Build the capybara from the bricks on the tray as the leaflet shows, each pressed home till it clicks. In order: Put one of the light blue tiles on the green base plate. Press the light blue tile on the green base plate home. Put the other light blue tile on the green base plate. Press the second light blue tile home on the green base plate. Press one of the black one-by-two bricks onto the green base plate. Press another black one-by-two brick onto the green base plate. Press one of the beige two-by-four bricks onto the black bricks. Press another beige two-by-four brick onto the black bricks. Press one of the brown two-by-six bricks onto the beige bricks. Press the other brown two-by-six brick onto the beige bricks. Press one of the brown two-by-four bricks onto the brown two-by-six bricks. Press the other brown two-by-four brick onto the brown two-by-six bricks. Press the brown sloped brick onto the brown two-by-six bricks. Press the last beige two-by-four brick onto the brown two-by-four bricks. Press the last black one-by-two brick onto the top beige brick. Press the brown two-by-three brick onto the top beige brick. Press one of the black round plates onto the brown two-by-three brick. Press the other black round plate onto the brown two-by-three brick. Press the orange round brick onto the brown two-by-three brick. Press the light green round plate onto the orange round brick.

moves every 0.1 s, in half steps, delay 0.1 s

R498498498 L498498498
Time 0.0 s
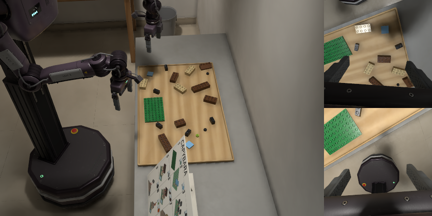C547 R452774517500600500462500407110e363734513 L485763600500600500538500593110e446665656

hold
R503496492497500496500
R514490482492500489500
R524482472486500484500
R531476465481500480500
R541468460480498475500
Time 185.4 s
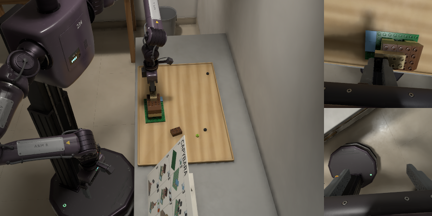C547 R430793425500600500462500407110e372694390 L482793553500600500508500400015e480688619

hold
L498504502
L498500502
hold
hold
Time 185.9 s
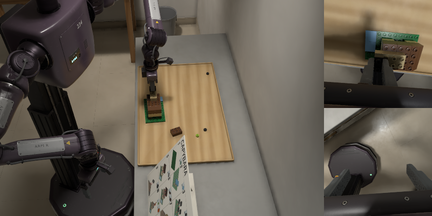C547 R430793425500600500462500407110e372694390 L482793553500600500508500400015e480688619

L498500500500500500510
L498500500500500500508
hold
hold
hold
L498498502
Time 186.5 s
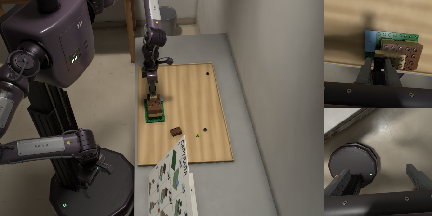C547 R430793425500600500462500407110e372694390 L482793553500600500508500400025e480688618

L498496502
L498480502
L500462498500500500525e500484502
L511450480500498500500e516478487
L522452459500494500500
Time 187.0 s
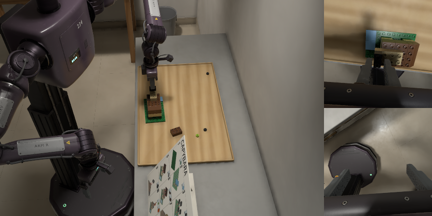C547 R430793425500600500462500407110e372694390 L483785551500600500509500400023e480685618

L536480439500492500500
L543514424500488500500
L543534422500488500500
L541542426500488500500
L539548430500486500500
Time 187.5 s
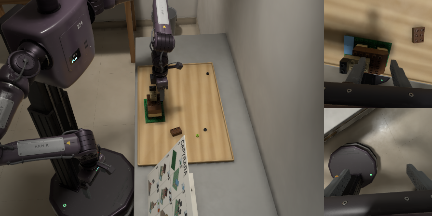C547 R430793425500600500462500407110e372694390 L495789532500600500520500402048e493688598

L537552431500486498500e527528417
L537554433500488498500e521526417
L538554437498488498500
L532550443498488500500
L528544451500488500500
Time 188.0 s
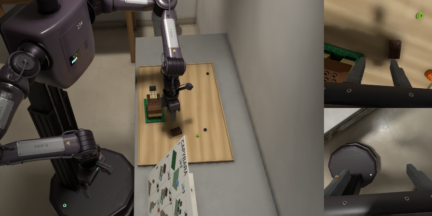C547 R430793424500600500462500407110e371695390 L505804513499600500532500405048e498697576

L521534465500490498500
L513522477498494498500
L508510490
hold
hold
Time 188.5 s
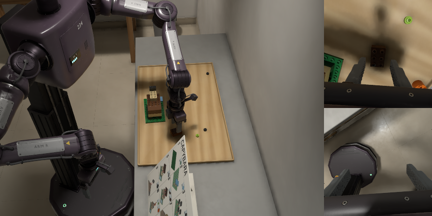C547 R430793425500600500462500407110e371695390 L509810507500600500536500407048e497701569

hold
hold
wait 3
L498512504500498500500
L498526504
L498532502
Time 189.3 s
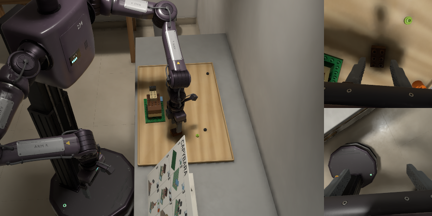C547 R430793425500600500462500407110e371695390 L509812507500600500537500407048e497703568

L498530502
L498522502
L500514502
hold
hold
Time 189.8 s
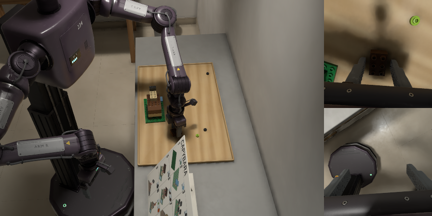C547 R430793425500600500462500407110e371695390 L509819507500600500537500407048e496706566

L498498502500500500460
L498498502500500500460
L500498502500500500460
hold
hold
L498498502500500500468
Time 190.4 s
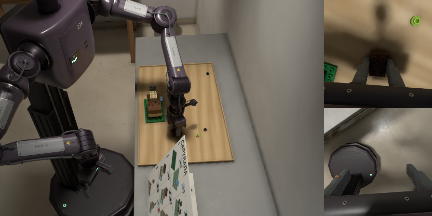C547 R430793425500600500462500407110e371695390 L509818507500600500537500407031e496706566

hold
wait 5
L498484504
L496466506500498500500
L491448516500490500500
L483436527500478500500
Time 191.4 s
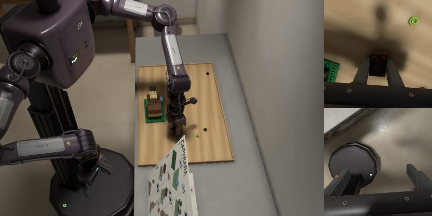C547 R430793424500600500462500407110e371695390 L509813507500600500539500408031e497702570

L473432539500462500500e502472556
L466436549500450500500e498474562
L462444557500446500500e493480566
L460452562500444502500e487486569
L456458564500444502500e481490569
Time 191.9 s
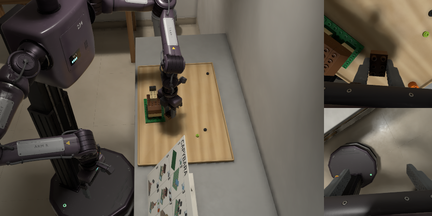C547 R430793425500600500462500407110e371694390 L500796520501600500573500432031e496696589

L454464566500444500500e477490567
L455468568500444500500e473486567
L454472566500444502500
L460478560500442502500
L466484551502446500500
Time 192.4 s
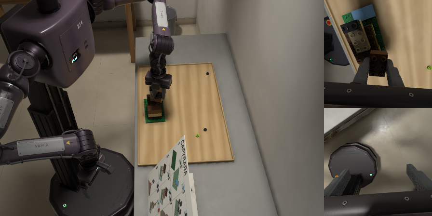C547 R430793425500600500462500407110e371694390 L488787538500600500598500480031e487693609

L473488537500458500500
L481492525500472500500
L489496514
L496498504500496500500
hold
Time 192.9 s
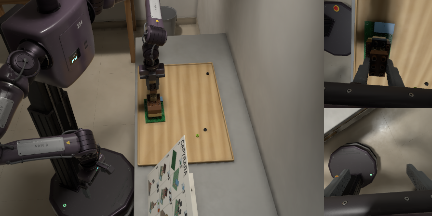C547 R430793425500600500462500407110e372694390 L483785545500600500600500509031e483692615

hold
L498500502
hold
L496500502
hold
hold
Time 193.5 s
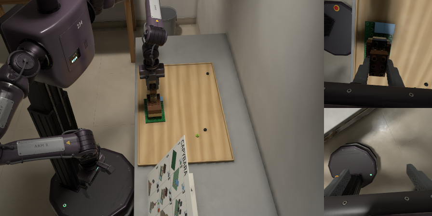C547 R430793425500600500462500407110e371694390 L483785545500600500600500509031e483692615

hold
L498510500
L498522500
L500528500
L500526502
L498518504
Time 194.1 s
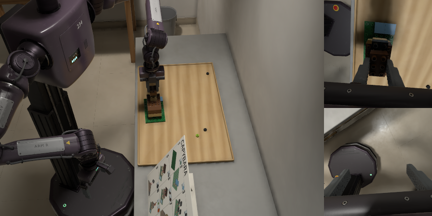C547 R430793425500600500462500407110e371694390 L483790545500600500600500509031e483694614

L496510506
L496504504500500500500
L494502502
L496502502
L498502502
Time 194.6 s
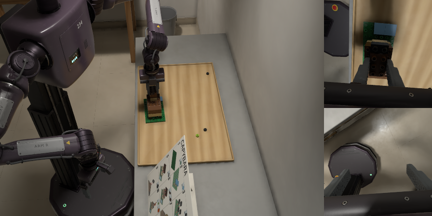C547 R430793425500600500462500407110e371694390 L483792546501600500600499509031e483695614

L500500502
L502500502
L500500502
L498502502
L498506502
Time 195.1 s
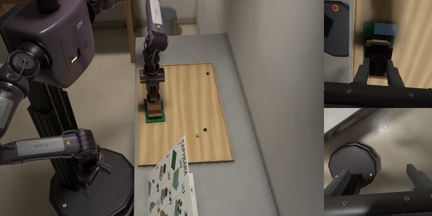C547 R430793425500600500462500407110e372694390 L483792546500600500600500509031e483695614

L498512502
L498516502
L498518502
L498514502
hold
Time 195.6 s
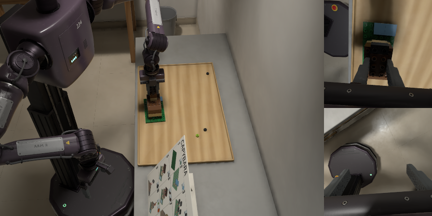C547 R430793425500600500462500407110e372694390 L483793546500600500600500509031e483695614

L498506502
L498500502
hold
hold
hold
hold
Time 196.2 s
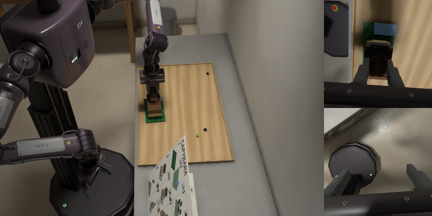C547 R430793425500600500462500407110e371694390 L483793546500600500600500509031e483695614

L498500502500500500510
L498500502500500500509
hold
hold
L498496500
L498478500
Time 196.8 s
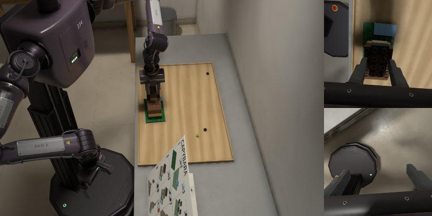C547 R430793425500600500462500407110e371694390 L483793546500600500600500509040e483695614

L504460498500500500474e506478500
L525450485e516474487
L547452470e525478473
L566476457e536478453
L578504451
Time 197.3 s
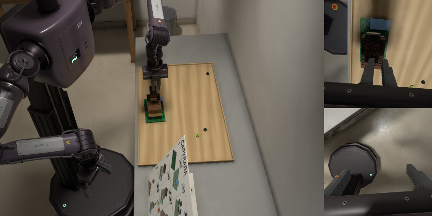C547 R430793425500600500462500407110e372694390 L491782541500600500600500509014e488689608

L582524449
L580532451
L576536453
L574540453
L576544453e521518421
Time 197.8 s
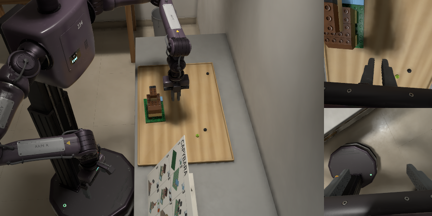C547 R430793425500600500462500407110e371694390 L513790527500600500600500509014e496693590

L574546455e517518415
L574546455
L572548457
L565546462
R498498502 L557540466
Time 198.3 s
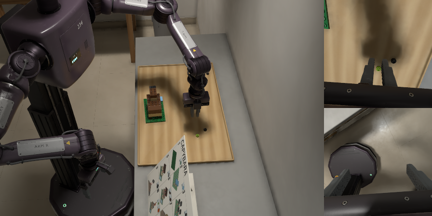C547 R430793425500600500462500407110e371694390 L534804513499600500600501509014e498700565

L543530476
L529520485
L514510495
hold
hold
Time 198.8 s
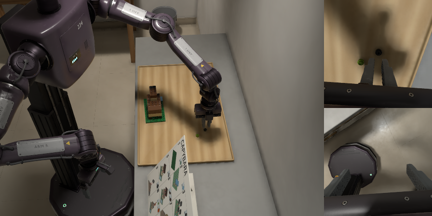C547 R430793424500600500462500407110e371694390 L543810508500600500600500509014e494705551

hold
hold
hold
L496496502
hold
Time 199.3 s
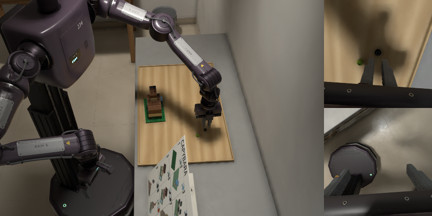C547 R430793424500600500462500407110e371694390 L543810508500600500600500509014e494705552

hold
hold
L496512512
L495524518
L497526514
L496522506
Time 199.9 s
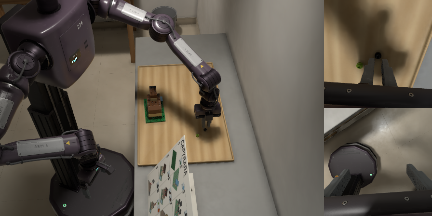C547 R430793424500600500462500407110e371694390 L543814510500600500600500509014e494707552

L496516502
L496514502
L496512502
L496508504
L496504504
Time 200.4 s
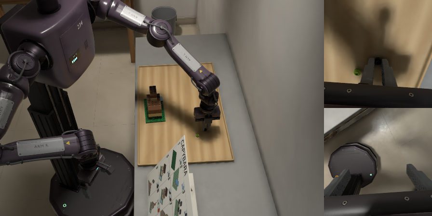C547 R430793424500600500462500407110e371694390 L543818510500600500600500509014e491710548

hold
hold
L496498504500500500486
hold
hold
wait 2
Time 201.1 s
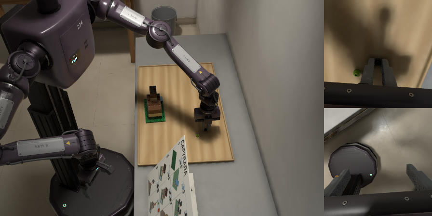C547 R430793425500600500462500407110e371694390 L543819510500600500600500509009e491710547

hold
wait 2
L486484511
L473468517
L457454526
L443448532
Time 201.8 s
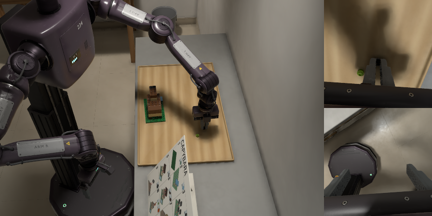C547 R430793424500600500462500407110e371694390 L540814512500600500600500509008e496706562

L431444539
L423444541
L419444541
L418448543
L416450543e487474569
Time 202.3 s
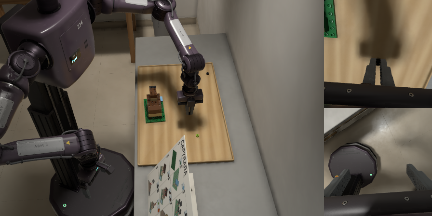C547 R430793425500600500462500407110e371694390 L520799523501600500600499509008e495698588

L416452543e484476561
L416454545e480480559
L414456547e476482559
L418462543e476486551
L425470541e479482539
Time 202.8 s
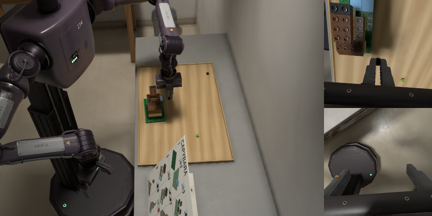C547 R430793425500600500462500407110e371694390 L497786535501600500600499509008e489692606

L441484532e485484529
L459498522
L476504513
hold
hold
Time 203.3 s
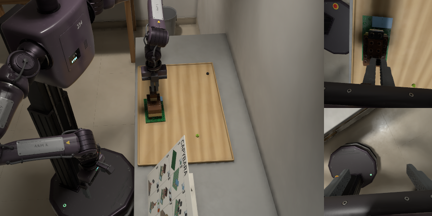C547 R430793425500600500462500407110e371694390 L485784542500600500600500509008e486691611

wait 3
L498500500
hold
hold
L500508502
L500516502
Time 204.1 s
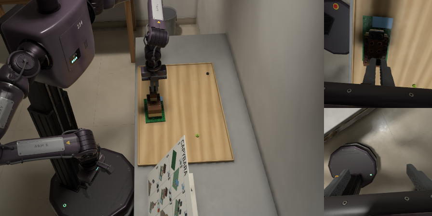C547 R430793425500600500462500407110e371694390 L485784541500600500600500509008e486691610

L498516502
L498512500
L498508502
L498502504
L496500502
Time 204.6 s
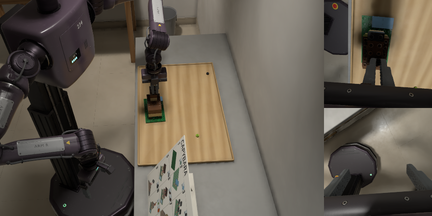C547 R430793425500600500462500407110e371694390 L486788541500600500600500509008e486692610

L496500500
L498500498
hold
L500500500
hold
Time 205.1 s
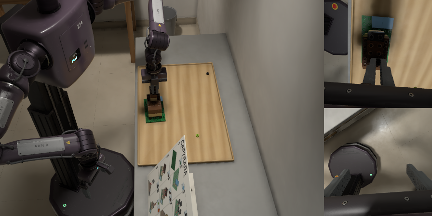C547 R430793425500600500462500407110e371694390 L486788542500600501600500509008e486692610

hold
hold
L498504500
L498506500
L498508500
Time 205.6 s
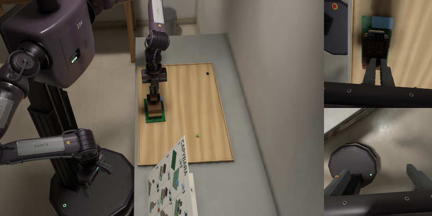C547 R430793425500600500462500407110e371694390 L486788542500600500600500509008e486693610

L498508500
hold
hold
L498504500
L498500500
hold
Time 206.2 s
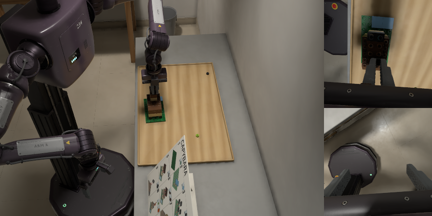C547 R430793425500600500462500407110e372695390 L486788542500600500600500509008e486693610

hold
hold
L498500500500500500510
L498500500500500500508
hold
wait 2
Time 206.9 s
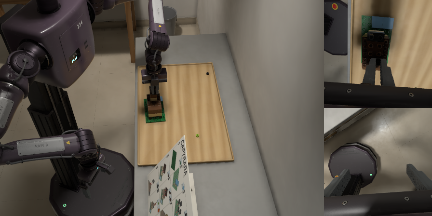C547 R430793425500600500462500407110e371694390 L486788541500600501600500509018e486693610

L498498502
L504492508
L515480517
L531478533498502500500
L552490554500508500500
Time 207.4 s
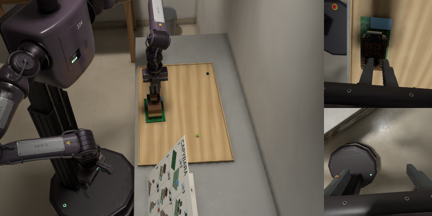C547 R430793425500600500462500407110e371694390 L488786544500600500600500509016e484691614

L567504568500518500497
L571514571500528500500
L573520571500532500500
L573524571500534498500
L571526571500536498500e494494506
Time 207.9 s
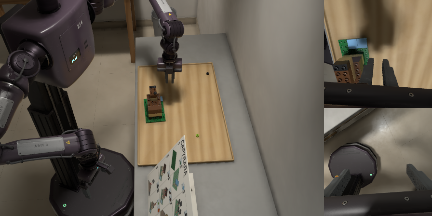C547 R430793425500600500462500407110e371694390 L507789562499600500599501486015e476689622

L569528571500534500500
L571526569500534498500
L569530567500536498500
L569530567500536500500
L569530567500534500500
